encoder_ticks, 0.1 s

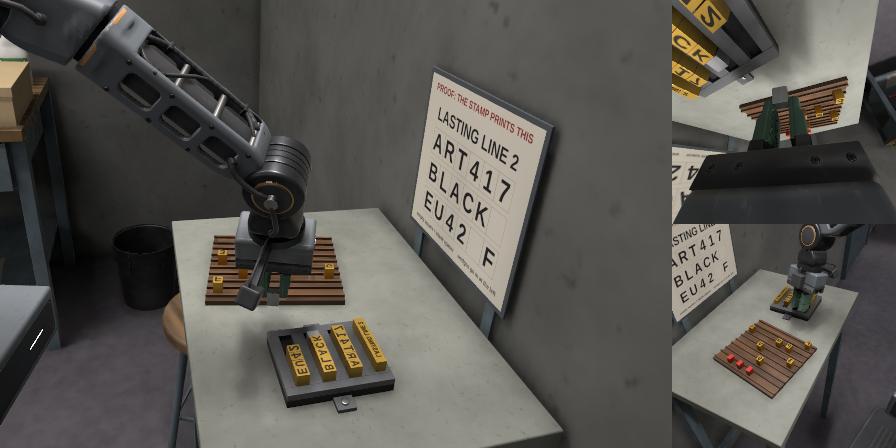R joints -8 26 104 25 50 -93, 506 124 942, 0 32 -95, -100 8 3, 15. Torso joints 477. Camera 512 -533 1369, 9 89 -45, 99 -6 8
1956,2340,3232,2330,2618,989,15,477

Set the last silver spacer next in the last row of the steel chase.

2003,2368,3193,2338,2676,832,0,477
